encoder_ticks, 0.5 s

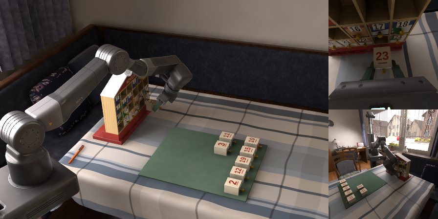R joints 1 81 25 33 89 -115, 759 58 81, -20 54 -82, 94 34 0, 45. Torso joints 499. Base. Camera -463 -1225 1134, 60 61 -52, 69 -72 -5
2055,2967,2327,2419,3059,734,45,499,0,0,2048

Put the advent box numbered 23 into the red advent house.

2044,2956,2350,2423,3042,736,41,499,0,0,2048
